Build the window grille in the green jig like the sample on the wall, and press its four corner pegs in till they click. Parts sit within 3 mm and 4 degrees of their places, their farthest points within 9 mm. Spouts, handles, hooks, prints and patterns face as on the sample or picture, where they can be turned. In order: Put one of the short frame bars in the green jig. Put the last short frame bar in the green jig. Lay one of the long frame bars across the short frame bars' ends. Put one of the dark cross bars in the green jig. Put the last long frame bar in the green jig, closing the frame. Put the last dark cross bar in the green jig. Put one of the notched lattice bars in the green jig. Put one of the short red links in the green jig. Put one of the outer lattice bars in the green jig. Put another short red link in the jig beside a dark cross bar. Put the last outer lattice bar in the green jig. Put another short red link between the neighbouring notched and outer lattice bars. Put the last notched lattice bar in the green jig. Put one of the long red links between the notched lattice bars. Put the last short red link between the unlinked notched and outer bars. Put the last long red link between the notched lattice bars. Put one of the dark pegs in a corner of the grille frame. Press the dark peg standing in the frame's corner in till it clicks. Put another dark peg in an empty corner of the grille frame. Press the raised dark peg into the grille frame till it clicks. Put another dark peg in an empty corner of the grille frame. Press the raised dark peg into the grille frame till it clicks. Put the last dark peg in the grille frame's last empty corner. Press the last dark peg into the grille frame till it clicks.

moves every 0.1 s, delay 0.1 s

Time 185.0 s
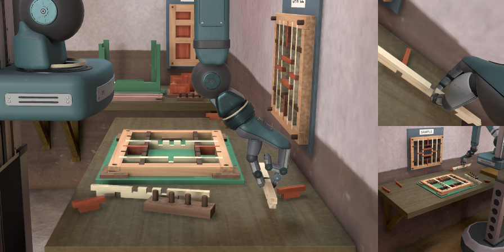C512 R540575504501600504600499496001t515535624i516557625m506544567e500437498

R490481549497481500500m500500497
R487485559496477499500
R485488565496475498500
R482490567496474498500m500501498
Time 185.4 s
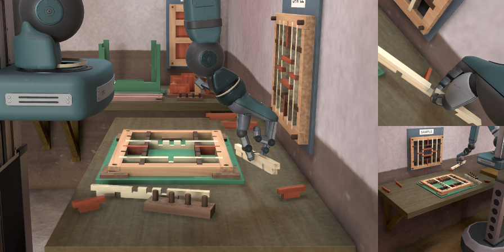C512 R535568523503600498597498524001t515535624i516557625m506544564e491430508

R480491568496474498500
R479491568497474497500
R477492568497475497500
R475493567497475497500
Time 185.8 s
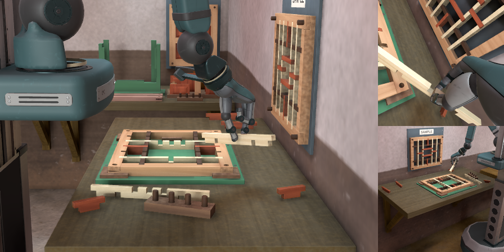C512 R527564549508599494582497558001t515535624i516557625m506545563e483427521

R473494567497475497500
R472495566498476496500
R470496565498477496500
R468496564498477496500
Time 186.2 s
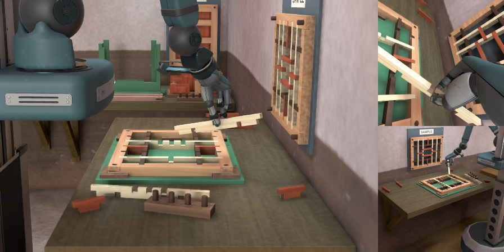C512 R517561575516599493557497582001t515535624i516557625m506545563e475427532

R467497564498478496500
R465498563499479496500
R464499561499479496500
R462499560499479495500
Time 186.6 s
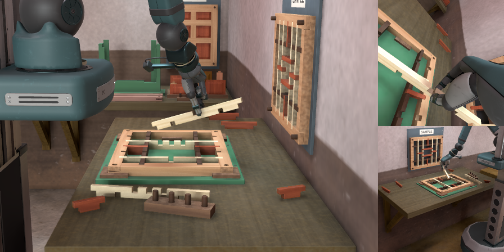C512 R505560600523597496529497596001t515535624i516557625m506545563e468428542

R462500558499481495500
R465502551499484496500
R470504542500487497500
R478505529500491498500
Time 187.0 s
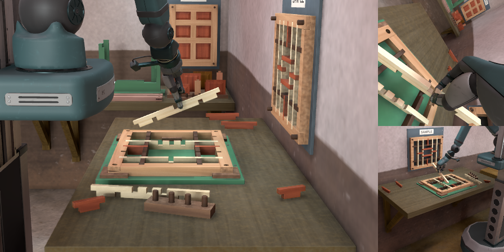C512 R491560622530595501503498600001t515535624i516557625m506545563e461433551

R486505517500494499500
R493502507
hold
R499500500501500500500
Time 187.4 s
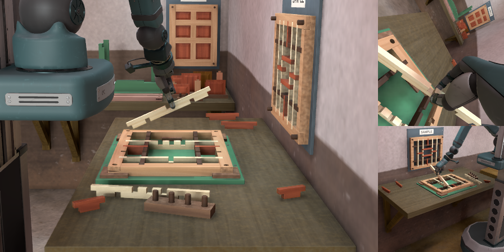C512 R486562628532595503496499600001t515535624i516557625m506545563e459436555

hold
hold
R502506500500502501500
R504513500499503502500
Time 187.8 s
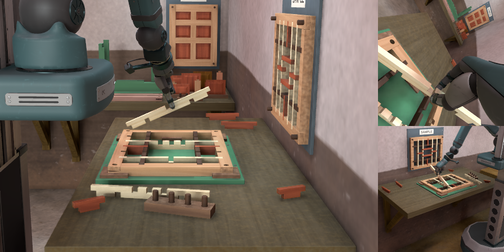C512 R486562628532595503496498600001t515535624i516557625m506545563e459436555

R503517501
R501516500500501501500
R500512500
R500509499
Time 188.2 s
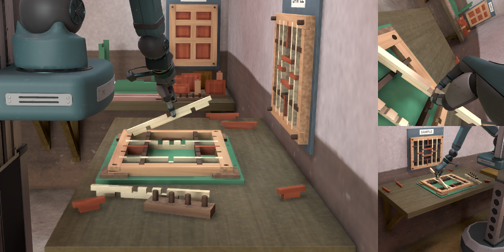C512 R487569628530595502499499600001t515535624i516557625m506545563e460440559

R499506500
R499507500
R500511500
R502517499
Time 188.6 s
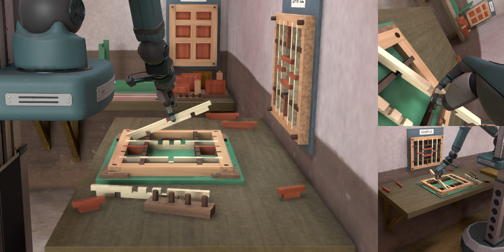C512 R487572628530595502499499600001t515535624i516557625m506545563e461442561

R503520499500500499500
R503518500500499499500
R501511500
hold
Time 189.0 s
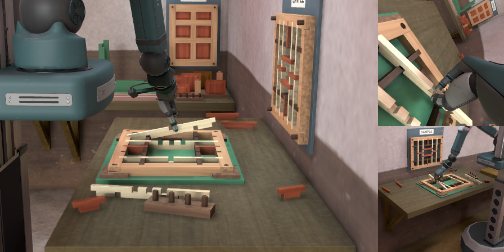C512 R488579628531595502498499600001t515535624i516557625m506545563e463448564

R500500499500500500500
hold
hold
R499500500
R498501500501500500500
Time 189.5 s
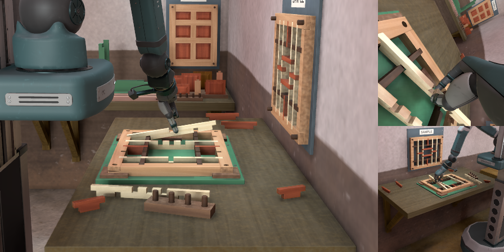C512 R489580628531595502498499600001t515535624i516557625m506545563e463449565

R499504500
R500508499
R500509499
R500508499
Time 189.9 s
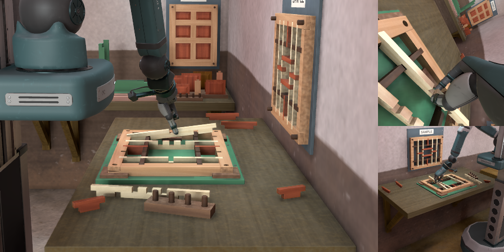C512 R488581628531595502499498600001t514535624i516557625m506545563e464450566

R499504500
hold
hold
Rt504509498
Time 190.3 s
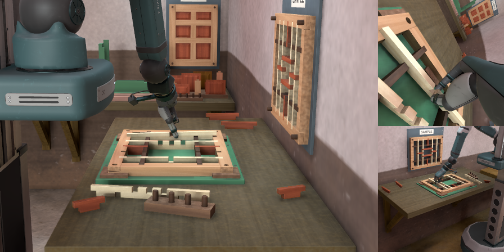C512 R488584628531595502499498600001t514535624i516557625m506545563e464452567

Rt504510497i502489496
R500502499501500500500t504511497i502488496
R499504499t503512496i502487495
R499506499t503513496
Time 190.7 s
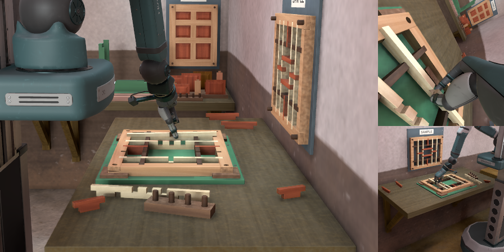C512 R489584628531595503499497600001t515535624i516557625m506545563e464452567

R499506500
R500506500
R499505499
R499505499
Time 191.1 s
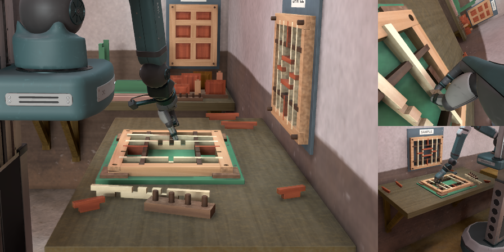C512 R489586628531595503499497600001t515535624i516557625m506545563e465454568

R499504499
R500503499
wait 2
Rt502509497i501491497
R499501499t501503499i501497499
Rt500499500i500501500
R500500499t500497500i500503500
